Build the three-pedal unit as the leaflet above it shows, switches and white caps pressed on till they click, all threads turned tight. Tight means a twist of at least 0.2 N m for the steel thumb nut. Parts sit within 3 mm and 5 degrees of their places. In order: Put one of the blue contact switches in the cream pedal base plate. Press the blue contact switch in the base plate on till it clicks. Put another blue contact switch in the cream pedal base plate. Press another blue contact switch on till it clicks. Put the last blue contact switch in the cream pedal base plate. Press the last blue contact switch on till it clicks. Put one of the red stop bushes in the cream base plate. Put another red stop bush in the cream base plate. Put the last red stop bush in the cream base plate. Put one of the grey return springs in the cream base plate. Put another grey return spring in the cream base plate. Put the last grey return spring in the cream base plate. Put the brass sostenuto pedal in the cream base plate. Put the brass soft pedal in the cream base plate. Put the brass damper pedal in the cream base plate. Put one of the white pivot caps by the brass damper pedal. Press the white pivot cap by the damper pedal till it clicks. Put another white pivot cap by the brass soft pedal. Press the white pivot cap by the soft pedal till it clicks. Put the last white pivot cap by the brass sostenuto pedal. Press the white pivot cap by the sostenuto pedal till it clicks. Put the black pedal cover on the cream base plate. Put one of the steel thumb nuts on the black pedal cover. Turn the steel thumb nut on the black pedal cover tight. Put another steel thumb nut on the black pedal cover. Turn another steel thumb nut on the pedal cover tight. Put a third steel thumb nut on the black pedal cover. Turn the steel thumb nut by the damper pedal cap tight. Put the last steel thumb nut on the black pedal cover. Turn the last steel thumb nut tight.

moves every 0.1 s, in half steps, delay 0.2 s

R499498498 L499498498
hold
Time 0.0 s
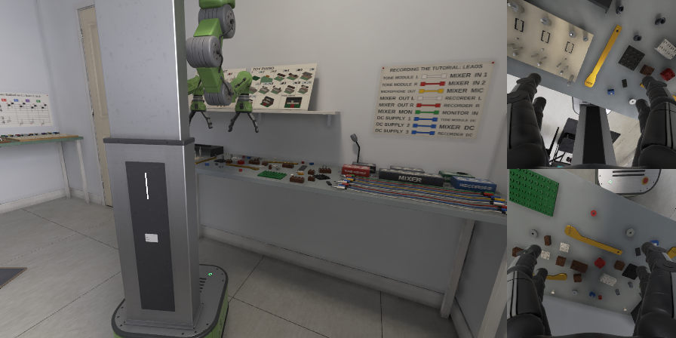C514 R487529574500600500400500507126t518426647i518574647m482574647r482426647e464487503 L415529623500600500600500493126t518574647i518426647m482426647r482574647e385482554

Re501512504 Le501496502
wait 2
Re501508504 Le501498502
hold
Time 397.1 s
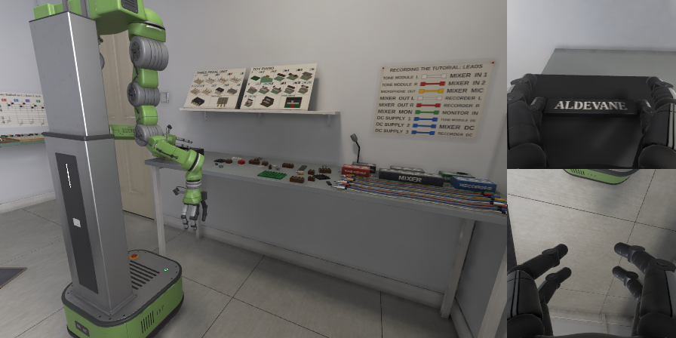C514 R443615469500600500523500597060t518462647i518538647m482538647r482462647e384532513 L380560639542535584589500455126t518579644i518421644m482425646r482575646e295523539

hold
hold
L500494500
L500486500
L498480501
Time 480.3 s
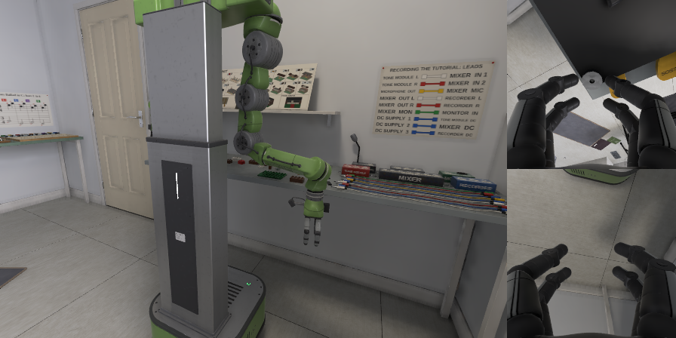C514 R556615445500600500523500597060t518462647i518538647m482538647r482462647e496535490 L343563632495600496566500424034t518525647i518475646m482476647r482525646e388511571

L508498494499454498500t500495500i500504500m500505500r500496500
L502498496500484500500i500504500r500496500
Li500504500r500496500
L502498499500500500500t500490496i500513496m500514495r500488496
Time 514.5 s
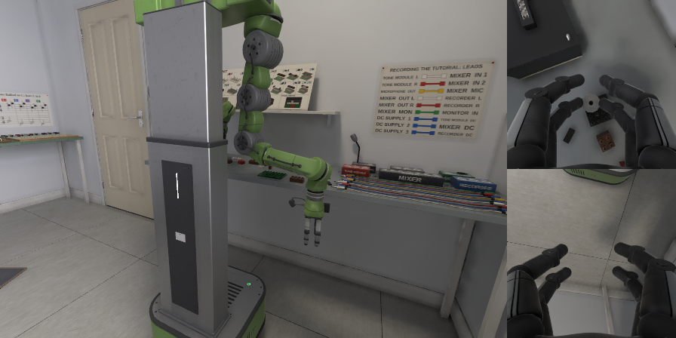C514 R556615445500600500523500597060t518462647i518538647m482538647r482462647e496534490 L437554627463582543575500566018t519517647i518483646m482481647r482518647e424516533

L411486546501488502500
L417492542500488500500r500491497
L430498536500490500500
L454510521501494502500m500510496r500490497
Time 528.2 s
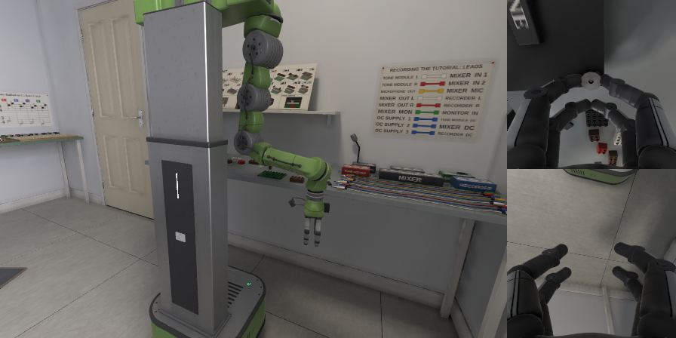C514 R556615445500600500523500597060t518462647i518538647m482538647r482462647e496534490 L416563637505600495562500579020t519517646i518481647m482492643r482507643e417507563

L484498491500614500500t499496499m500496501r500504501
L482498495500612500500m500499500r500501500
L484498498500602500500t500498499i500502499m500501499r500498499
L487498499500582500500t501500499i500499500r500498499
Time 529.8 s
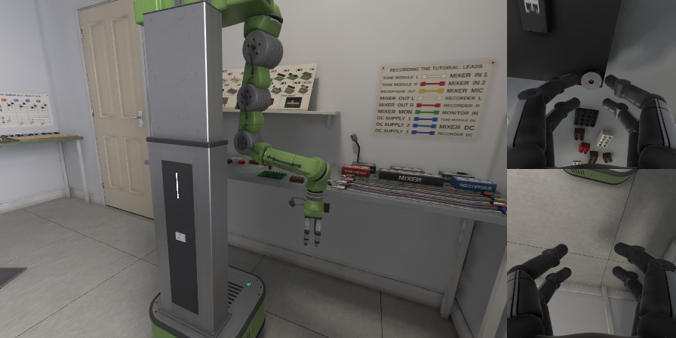C514 R556615445500600500523500597060t518462647i518538647m482538647r482462647e496534490 L416563638507600497535501594034t518525646i518475647m482476646r482524646e417508564

L495500513500386500500
L489498512500386500500
L487498509500386500500
L486498507501386502500
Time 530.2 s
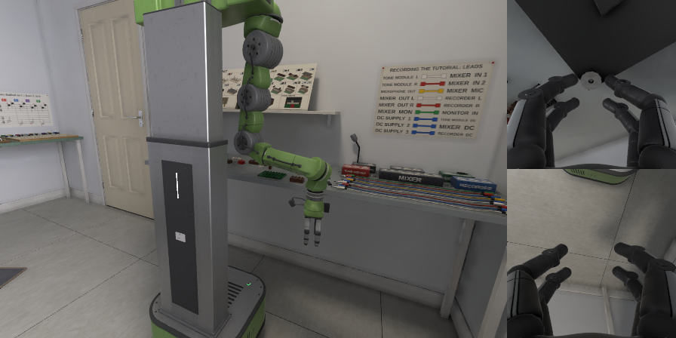C514 R556615445500600500523500597060t518462647i518538647m482538647r482462647e496534490 L416563642506600503444501583034t518525646i518475647m482475646r482524646e417513564

L483500504500386500500e501506502
L483498500500386500500e500502500
L482498495500386500500
L484500491500386500500
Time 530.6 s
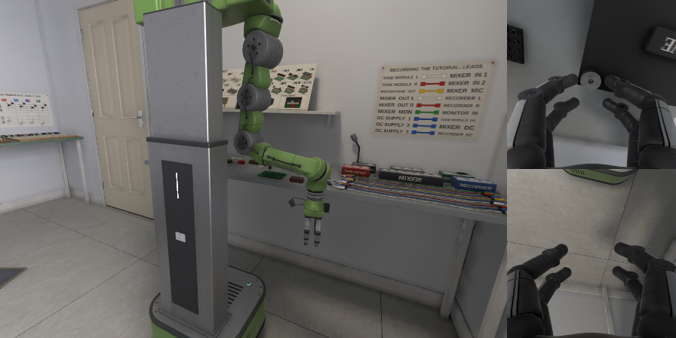C514 R556615446500600500523500597060t518462647i518538647m482538647r482462647e496534490 L412563644501600506401501512034t518525646i518475647m482475646r482524646e416515564

L486498490500386500500
L487498487498386501500
L490498485498388501500
L493498483500388500500
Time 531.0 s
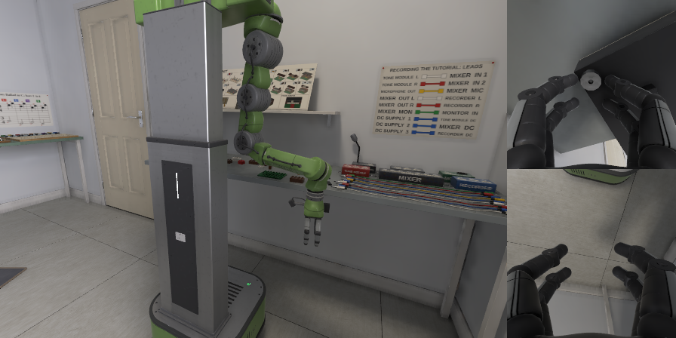C514 R556615445500600500523500597060t518462647i518538647m482538647r482462647e496534490 L409563643496600505425500434034t518525646i518475647m482475646r482524646e416517564

L498500482500386500500
L499500481498386501500
L503498483498386501500
L506498484500388500500t500499500i500503499m500502500r500499500
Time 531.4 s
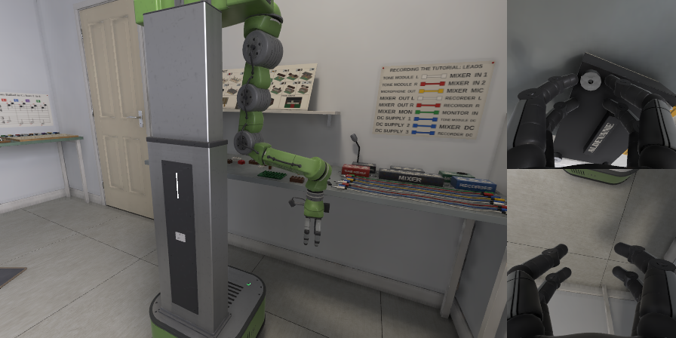C514 R556615445500600500523500597060t518462647i518538647m482538647r482462647e496534490 L407563639494600500500500400034t518525646i518475647m482475646r482524646e416518564

L507498486500400500500t500496500i500506499m500504500r500496500
L507498488498416501500i500505500m500504500
L505498494498448501500t500496500i500504500m500504500r500496500
Lt500496500i500501500m500504500r500496500
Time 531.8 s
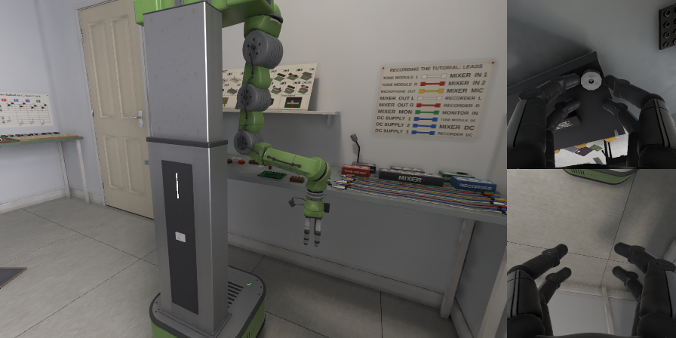C514 R556615446500600500523500597060t518462647i518538647m482538647r482462647e496534490 L409563636496600495570499429028t518522646i518478646m482477646r482522646e416520565

L501498497t500497499i500506498m500505498r500495498
Lt500486495i500522491m500521492r500480492
L499500498502504499500t500476488i500536481m500533482r500467482
L497498502503530501500t500473485i500540476m500533480r500467480
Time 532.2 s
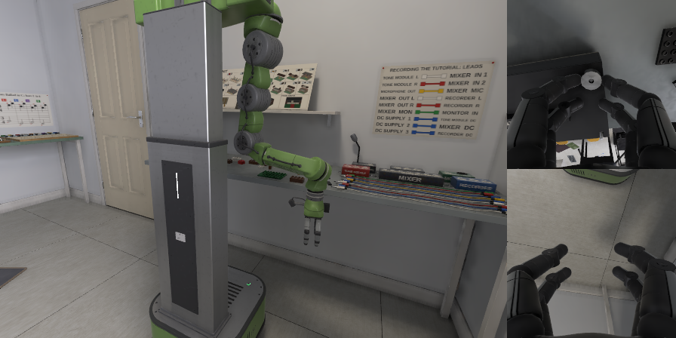C514 R556615446500600500523500597060t518462647i518538647m482538647r482462647e496534490 L409563636496600493580499440024t518519646i518479646m482483645r482517645e416520565

L493498504503562501500t500476489i500536482m500520490r500480490
L494496509501590502500t500480492i500530487m500514494r500486494
L493496512500606500500t500479491i500531485m500516492r500484492
L495498513500612500500i500532485m500517491r500483491
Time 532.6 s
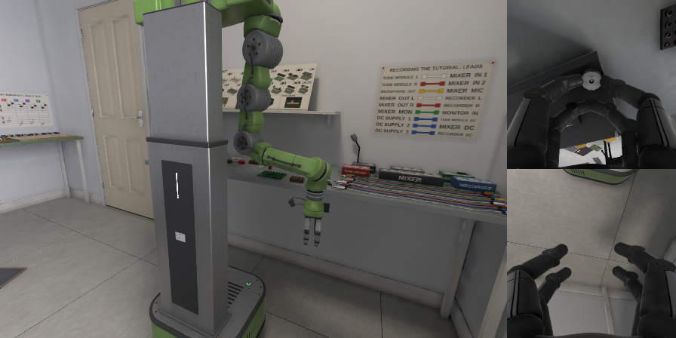C514 R556615445500600500523500597060t518462647i518538647m482538647r482462647e496534490 L408563637495600496558500419019t518517645i518482645m482495641r482505641e416520565

L497498514500614500500t500482492i500528487m500514493r500487493
L502498513500614500500t500484493i500525489m500510495r500490495
L505498514500614500500t500486495i500522491m500508497r500493497
L508498512502614499500t500487495i500520492m500506497r500494497
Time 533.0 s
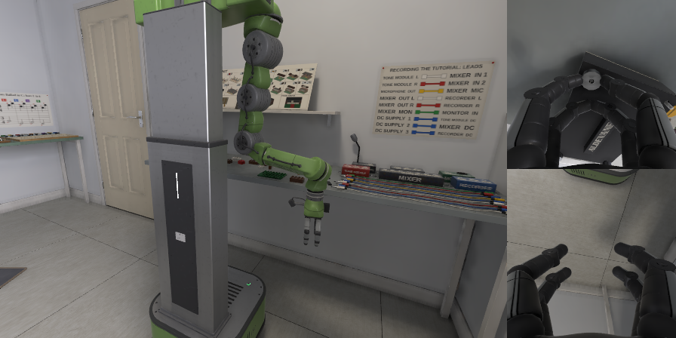C514 R556615445500600500523500597060t518462647i518538647m482538647r482462647e496534490 L407563640493600501479500402019t518517645i518482646m482494642r482505641e416519565

Re499500498 L511498509502614499500t500488496i500519493m500505498r500495498e499488496
L512498507500614500500t500489496i500517494m500504498r500497499
L515498504501614502500t500490496i500516494m500502499r500498499
L516498502501614502500t500492497i500515495m500501500r500499500
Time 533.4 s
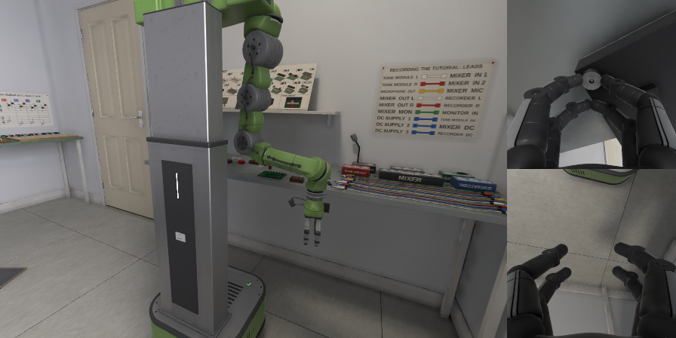C514 R556615446500600500523500597060t518462647i518538647m482538647r482462647e496534490 L410563643497600506413500451020t519518646i518482646m482494642r482506642e416517564

L515498497500614500500i500513495m500499500r500501500
L515498494500614500500t500493498i500512496
L513498491500614500500m500499500r500501500
L511498488500614500500
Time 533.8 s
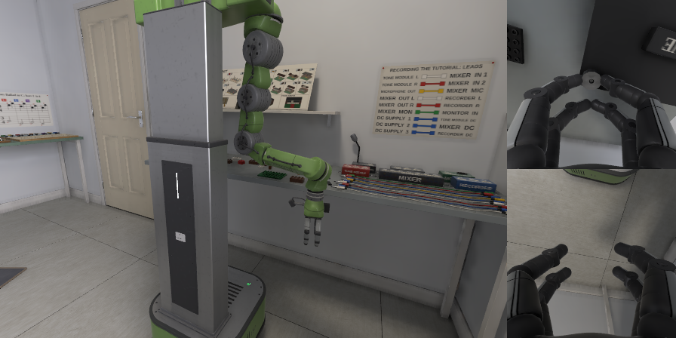C514 R556615445500600500523500597060t518462647i518538647m482538647r482462647e496534490 L413563644502600507406500533020t519518646i518481646m482493643r482507643e417515564

L510498486500614500500i500513496
L506498484500614500500
L505498482500614500500
L500498483500614500500i500511496
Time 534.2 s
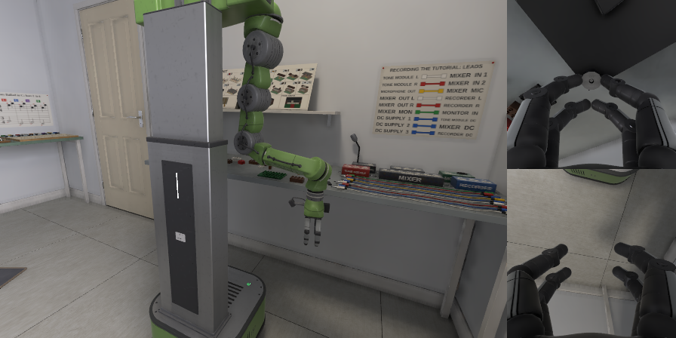C514 R556615445500600500523500597060t518462647i518538647m482538647r482462647e496534490 L416563641506600503462500592021t519518646i518481647m482492643r482508643e417512564

L498498482500614500500t500493498m500499501r500501501
L493498483500614500500t500494498
L492498484500614500500i500510497
L488498486500614500500t499495498i501509497m500498501r500502501
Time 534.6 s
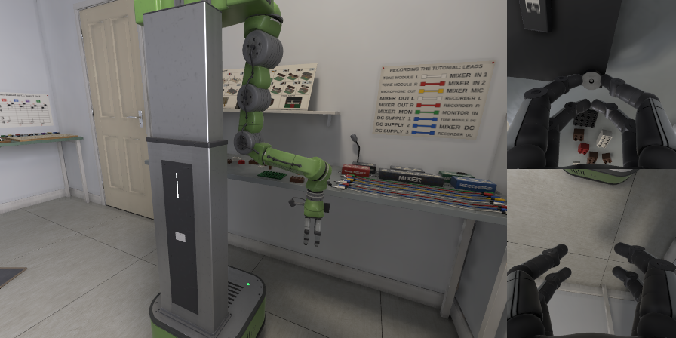C514 R556615445500600500523500597060t518462647i518538647m482538647r482462647e496534490 L416563638506600497544500590021t519518647i518481647m482492643r482508643e417509563

L485498488500616500500i501508498m500497501r500503501
L484498491500616500500t500496499i501507498m500497501r500504501
L485498496500612500500t500497499i501505499r500502501
Re499500498 L486498497500600500500t500499500i500502500m500501500r500499500e501478497
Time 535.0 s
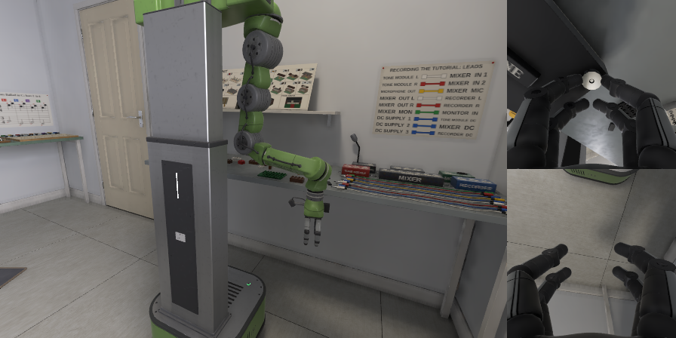C514 R556615446500600500523500597060t518462647i518538647m482538647r482462647e496534490 L413563635502600493597500526021t518518647i518481647m482489644r482510644e417505562

L487498499500582500500t500501500i500500499e501482497
L496498498500522500500i500499500m500500499r500499500e501494497
L506498498502458499500t500502500i500498500m500498500r500501500
L513500498502414499500t500502500i500498500m500497500r500503500
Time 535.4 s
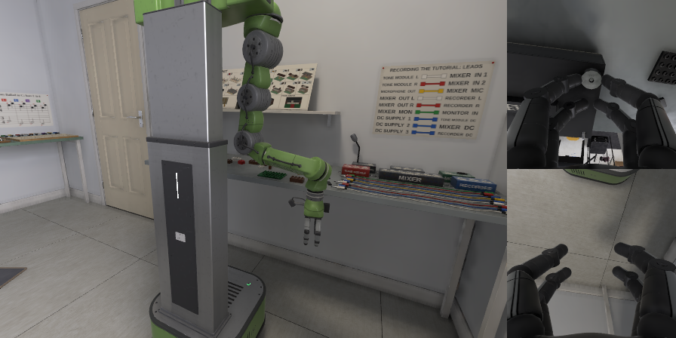C514 R556615445500600500523500597060t518462647i518538647m482538647r482462647e496534490 L410563635497600493593500462024t519520647i518480647m482489644r482511644e417501562

L516500499500394500500t500505500i500495500m500493501r500507500
L517498503500388500500m500490502r500511501
L514498507500386500500m500490502r500510502
L511498509500386500500r500507502
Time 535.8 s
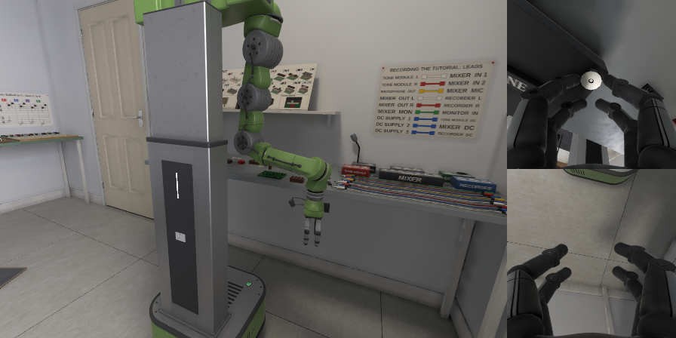C514 R556615445500600500523500597060t518462647i518538647m482538647r482462647e496534490 L413563635502600494597500526031t519523647i518477647m482485645r482515645e417503562

L510498510500386500500m500496501r500504501
L506500513502386499500i500500499
L503498515502386499500m500498500r500502500
L500498514500386500500
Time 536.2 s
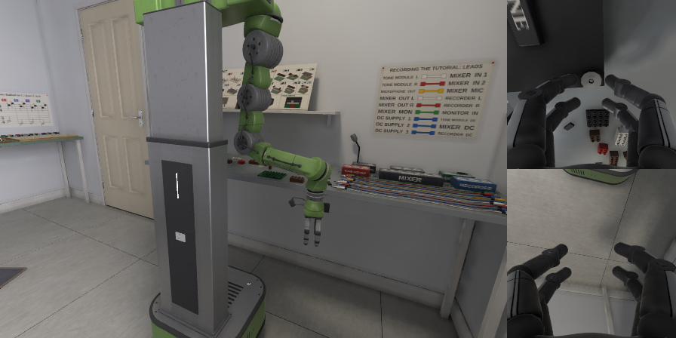C514 R556615445500600500523500597060t518462647i518538647m482538647r482462647e496534490 L416563638506600497545500589034t519525647i518474647m482477647r482524646e417507563

L497498514500386500500
L493500512502384499500
L489498512502384499500
L487498509500386500500
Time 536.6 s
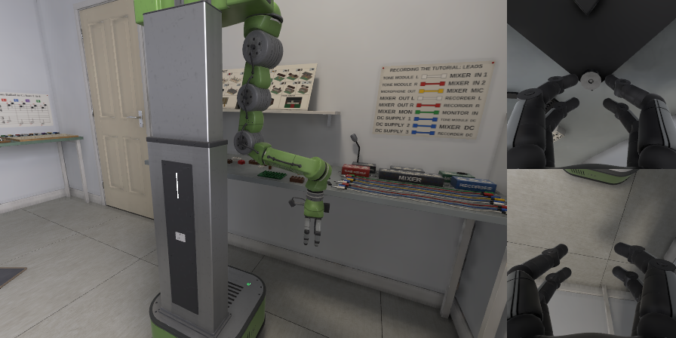C514 R556615445500600500523500597060t518462647i518538647m482538647r482462647e496534490 L416563641506600503462500593034t519525647i518475646m482475646r482525646e417512564

L486498507500386500500
L485500503500386500500
L483500500500386500500
L483498497502386499500
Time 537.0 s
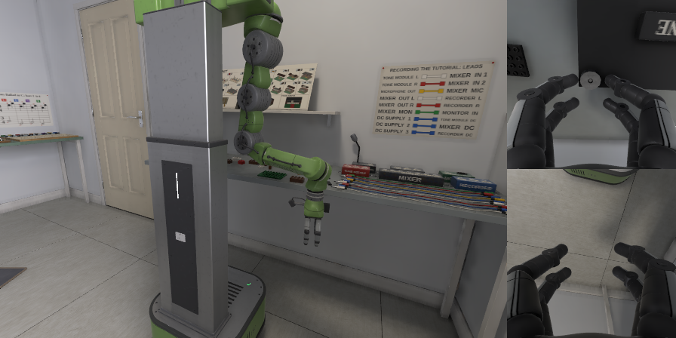C514 R556615445500600500523500597060t518462647i518538647m482538647r482462647e496534490 L413563644503600507409500542034t519525647i518475646m482475646r482525646e416515564

L483498492502386499500
L485498488500386500500
L488498486500386500500
L490500485500386500500
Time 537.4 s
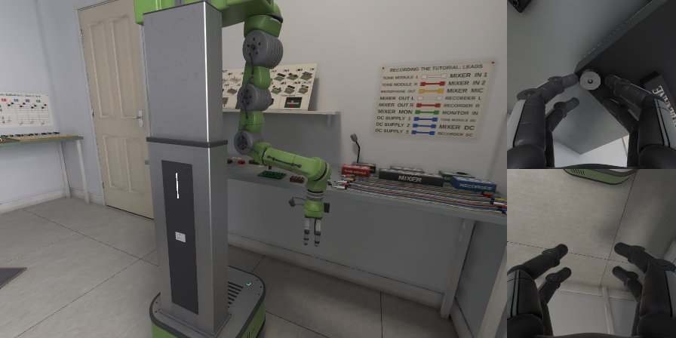C514 R556615445500600500523500597060t518462647i518538647m482538647r482462647e496534490 L409563643497600507413500451034t519525647i518475646m482475646r482525646e416517564

L493500483500386500500
L498498482500386500500
L500498483502386499500
L504500481502386499500
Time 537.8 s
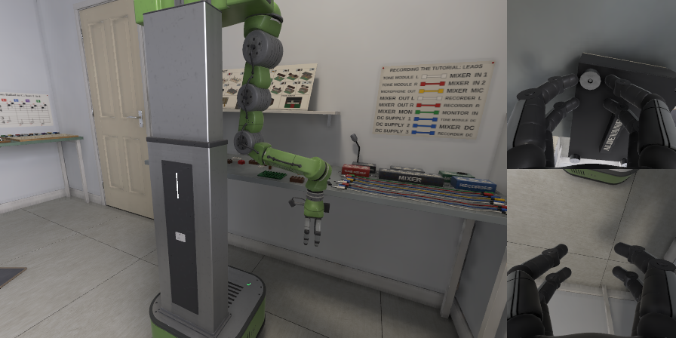C514 R556615446500600500523500597060t518462647i518538647m482538647r482462647e496534490 L407563640493600502480500402034t519525647i518475646m482475646r482525646e416519564

L506498484499388498500t500497500i500501500m500502500r500498500
L508498487499400498500t500494500i500504500m500505500r500495500
L508498490500416500500
L506500491500448500500t500495500i500504500m500505500r500495500
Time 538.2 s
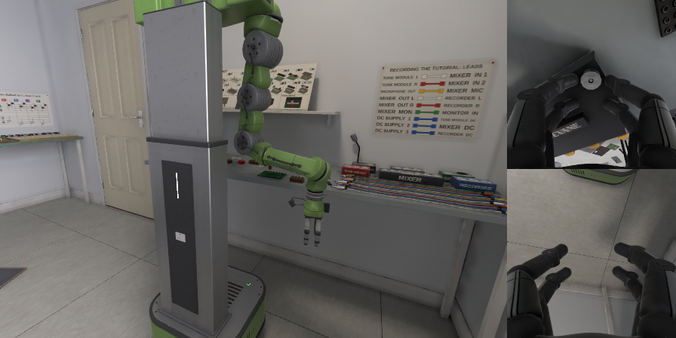C514 R556615445500600500523500597060t518462647i518538647m482538647r482462647e496534490 L408563637495600496559500419032t519523647i518475646m482476646r482524646e416520564

L502498496i500504500m500504500r500495500
L499498498500498500500t500499499i500504500
Lt500490496i500513496m500512496r500488496
Lt500480491i500526488m500525488r500476488
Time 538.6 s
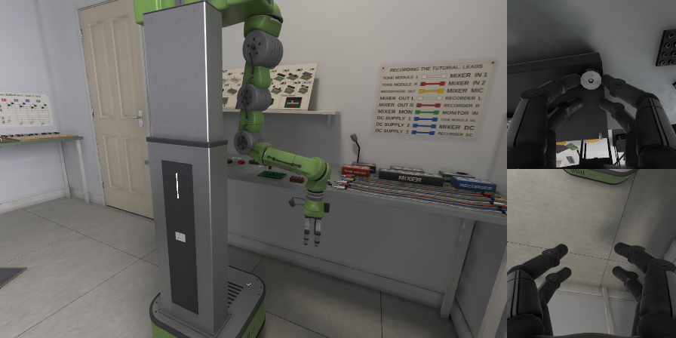C514 R556615445500600500523500597060t518462647i518538647m482538647r482462647e496534490 L409563635496600495581500441025t519519647i518478646m482481646r482519647e416521565

Lt500476489i500531485m500528485r500472485
Lt500479491i500527488m500516492r500484492
L502496499t500481492i500524490m500511495r500489495
Lt500483494i500521492m500508497r500492497
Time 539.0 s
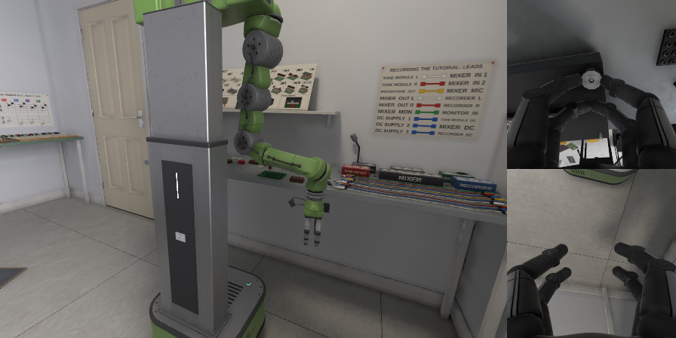C514 R556615445500600500523500597060t518462647i518538647m482538647r482462647e496534490 L409563635496600495581500441020t518517646i518481646m482494641r482505641e416521565

Lt500485495i500519493m500506498r500494498
Lt500487496i500517494m500504499r500496499
Lt500490496i500513495m500500501r500500501
L498496501500514500500t500493498i500508498m500496502r500504502
L495496506500546500500t500495498i500506498m500494502r500506502
L491496508500576500500t500496499i500505499m500494502r500507502
L491498511500598500500i500503499m500494502r500506502
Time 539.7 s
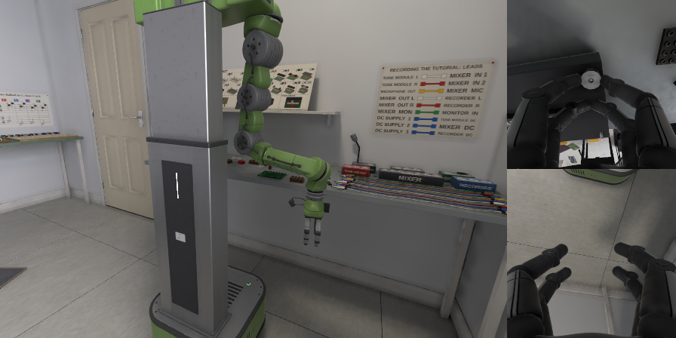C514 R556615445500600500523500597060t518462647i518538647m482538647r482462647e496534490 L409563636496600495578500438022t518517647i518480646m482492643r482507643e417521565

Re500502500 L492498513500610500500t500497498i500502499r500504501e499488496
L493498514502612499500t500497499i500501500m500497501r500503501
L496498515502612499500
L501498516500614500500t500494498i500505499m500502499r500498499
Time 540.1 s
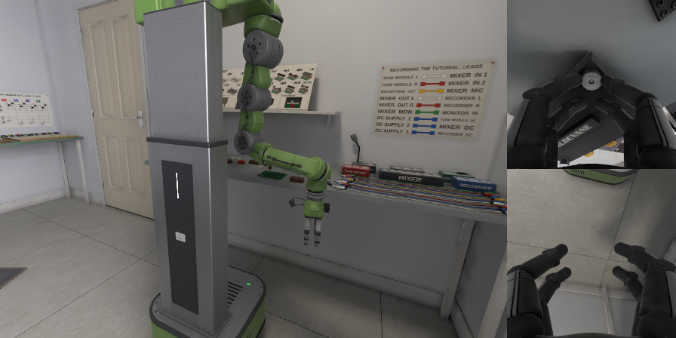C514 R556615445500600500523500597060t518462647i518538647m482538647r482462647e496534490 L408563638493600498522500402022t518518647i518480646m482486646r482514645e417519565

L506498515501614502500t500490497i500511497m500508497r500492497
L509500513501614502500
L511498509500614500500t500491497i500509497m500504498r500496498
L514498507500614500500t500493498i500506498m500499501r500501501
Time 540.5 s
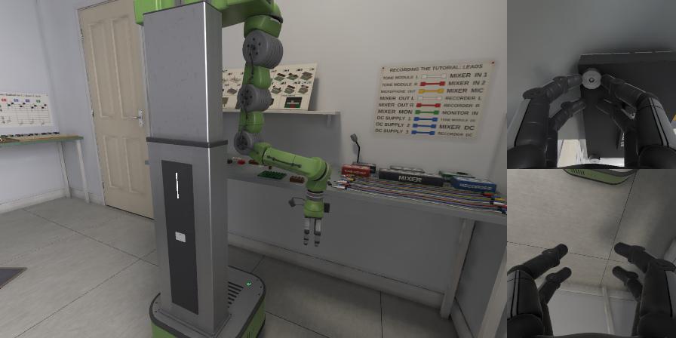C514 R556615445500600500523500597060t518462647i518538647m482538647r482462647e496534490 L408563642494600504442500419021t519518647i518481646m482487645r482513645e416517565

L515500504502612499500t500495498i500505498m500496502r500504502
L516498502500612500500t500496499i500504499m500494502r500505502
L515498497500614500500t500497499i500503499r500505501
L515498494500614500500i500503499m500496501r500504501
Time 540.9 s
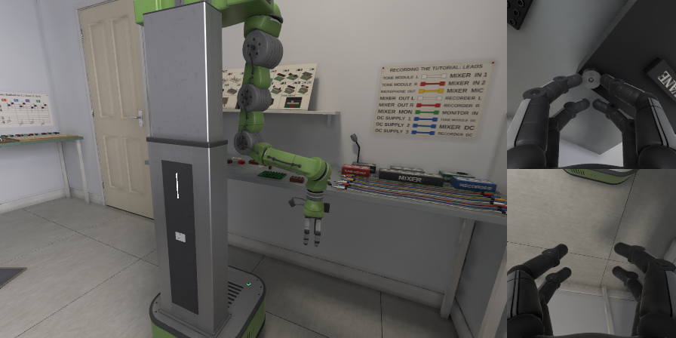C514 R556615446500600500523500597060t518462647i518538647m482538647r482462647e496534490 L411563644499600507401500490021t519518647i518480647m482490644r482510644e416516564

L515498490500614500500t500498499i500503499m500497501r500503501
L513500487500614500500t499497499i500505498m500499500r500500501
L510500483500614500500t499495498i500508497m500503499r500497499
L508498483500614500500t500494498i500510497m500506498r500494498
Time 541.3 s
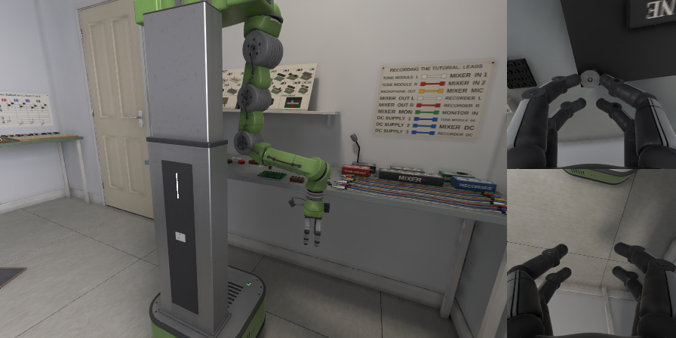C514 R556615446500600500523500597060t518462647i518538647m482538647r482462647e496534490 L415562643504600505426500568023t519517647i518479647m482485646r482515646e417514564

Re499500498 L502498482500614500500i500510497e501476497
L499498481500614500500t500494498
L495498482500614500500i500508498m500501500r500499500
L492498484500614500500t500496499i500507499m500498501r500502501
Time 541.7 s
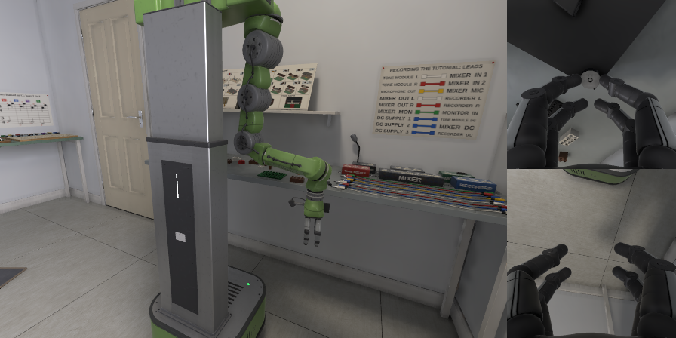C514 R556615446500600500523500597060t518462647i518538647m482538647r482462647e496534490 L416563640507600500501500600021t519517647i518479646m482489644r482511644e417510563

L488498486500614500500t500497499i500505499m500496501r500504501
L487498487500614500500t500498499i500504499m500496501r500505501
L484498491500614500500m500496501
L482498495500614500500i500503499r500503501
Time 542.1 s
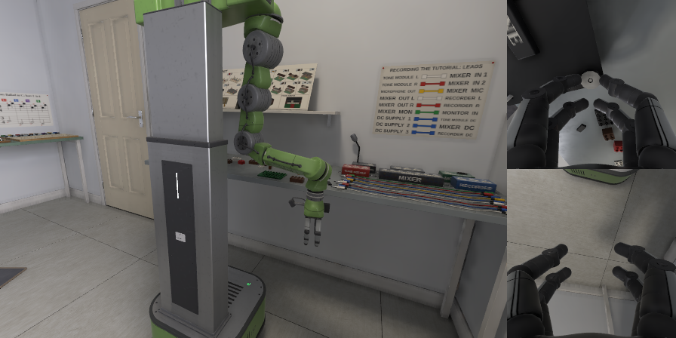C514 R556615445500600500523500597060t518462647i518538647m482538647r482462647e496534490 L415563636505600495576500565022t518517647i518479647m482488645r482512645e417506563

L483498497500608500500t500498499i500502499m500499500r500501500
L486498500500596500500t500499500i500501500m500501500r500499500
L492498498500554500500t500501500i500499500
L501498497500488500500i500498500m500499500r500500499
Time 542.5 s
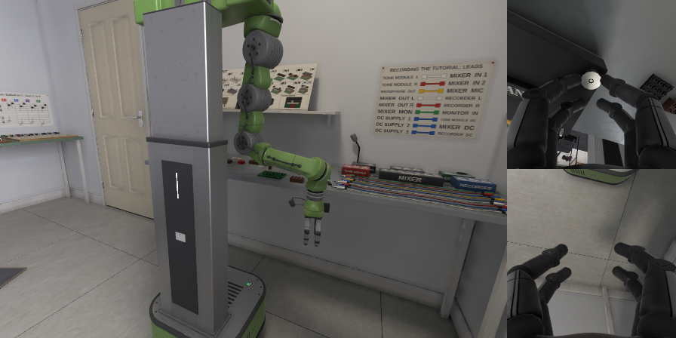C514 R556615445500600500523500597060t518462647i518538647m482538647r482462647e496534490 L412563635499600493599500488023t519519647i518479647m482485645r482515646e417501563

L509500496500434500500t500502500i500497500m500498500r500502500
L513500498500402500500t500502500i500497500m500497500r500503500
L516498502500388500500t500505500i500495500m500493501r500508501
L515498504500386500500i500498500m500492501r500508501
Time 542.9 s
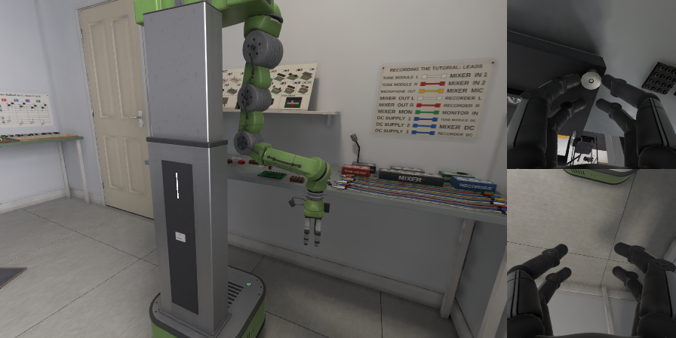C514 R556615445500600500523500597060t518462647i518538647m482538647r482462647e496534490 L412563635499600493599500487027t519520647i518477647m482485645r482515645e417501563

L514500507500386500500r500507501
L511500509500386500500i500501500
L508498512500386500500
L505498514500386500500m500498500
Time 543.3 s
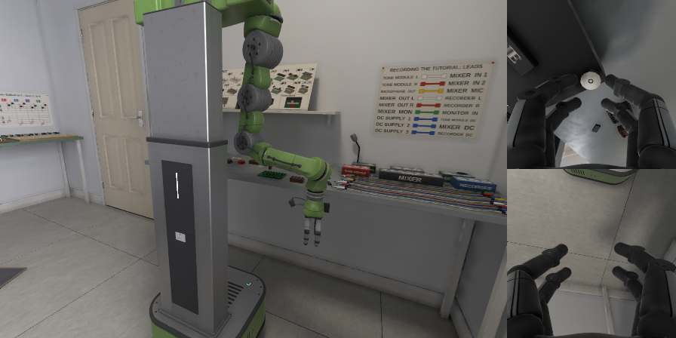C514 R556615446500600500523500597060t518462647i518538647m482538647r482462647e496534490 L415563636505600494576500565035t519525647i518474647m482477646r482523646e417506563

L503498515500386500500m500499500
L498498516501386502500
L495500513501386502500
L492498513502386499500e500510500
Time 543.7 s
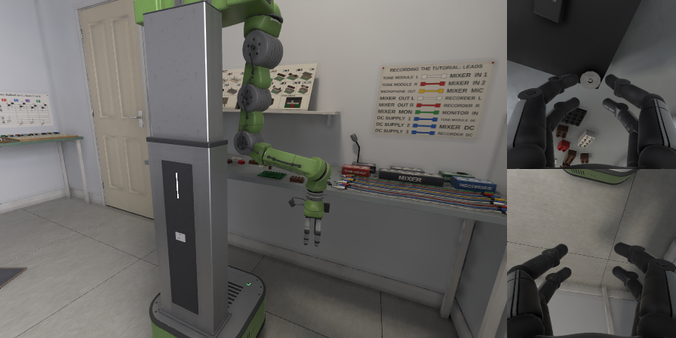C514 R556615445500600500523500597060t518462647i518538647m482538647r482462647e496534490 L416563640507600500502500600034t519525647i518475647m482475646r482524646e417510564

L488498511502388499500
L486498507500386500500
L483498504500386500500
L484498501500386500500
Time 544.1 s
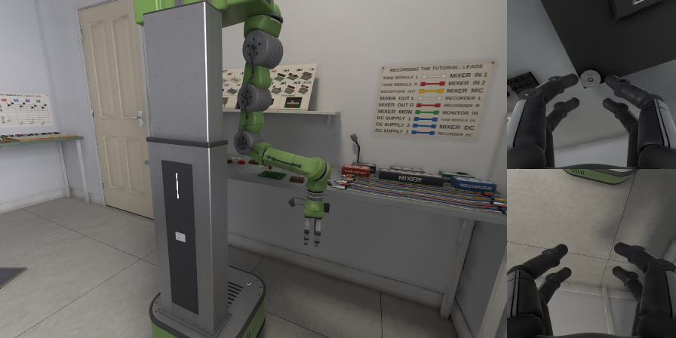C514 R556615445500600500523500597060t518462647i518538647m482538647r482462647e496534490 L415563643505600505427500568034t519525647i518475647m482475646r482524646e416513564

L484500498500386500500
L485498496500386500500
L484498491500386500500
L485498488500386500500
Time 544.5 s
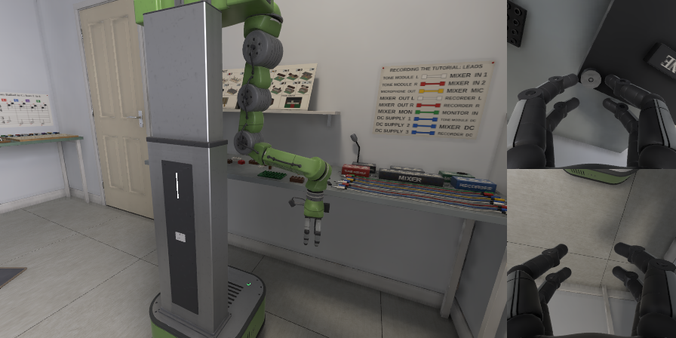C514 R556615445500600500523500597060t518462647i518538647m482538647r482462647e496534490 L411563644499600507401500490034t519525647i518475647m482475646r482524646e416516564

L488498486500386500500
L490500482500386500500
L495500482500388500500
L498498482500386500500
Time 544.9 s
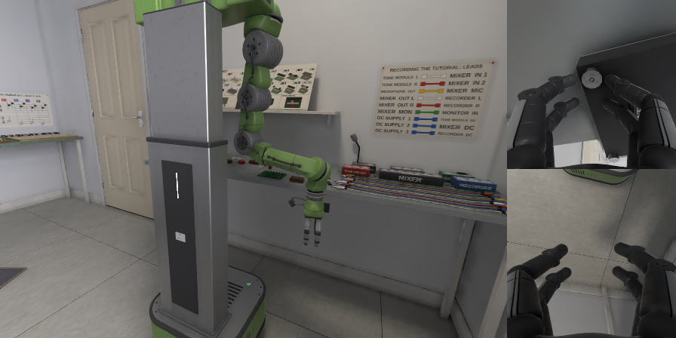C514 R556615445500600500523500597060t518462647i518538647m482538647r482462647e496534490 L408563642495600504442500419034t519525647i518475647m482475646r482524646e416517565

L502498482500386500500
L505500482500386500500
L509502484500394500500t500494499i500506499m500505500r500496500
L508500487500406500500t500488499i500511499m500510500r500490500
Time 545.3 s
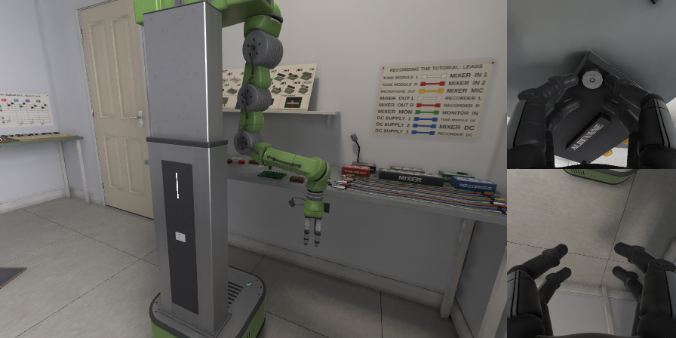C514 R556615445500600500523500597060t518462647i518538647m482538647r482462647e496534490 L408563638494600499523500403034t519525647i518475647m482475646r482524646e416519565

L508500490500432500500t500488500i500512500m500512500r500489500
L504498495500466500500t500498499i500504499m500504499r500496499
Lt500489494i500518492m500515493r500485493
Lt500478487i500533481m500527483r500472483
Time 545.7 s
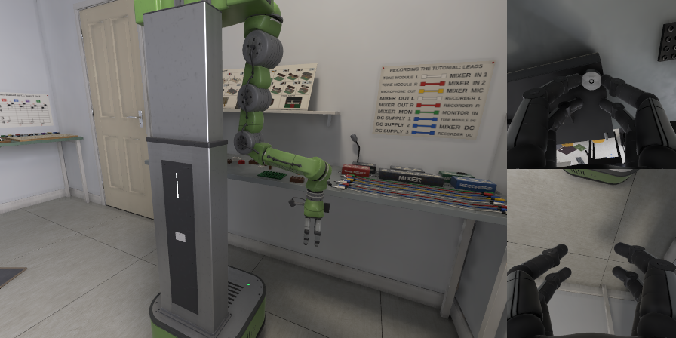C514 R556615445500600500523500597060t518462647i518538647m482538647r482462647e496534490 L409563636496600495579500438021t519518647i518481647m482483647r482517647e417521565

Lt500472484i500539476m500532479r500468479
L497498499500516500500t500473485i500538477m500523485r500477485
L492498503500546500500t500471485i500540477m500525485r500475485
L490498507500574500500
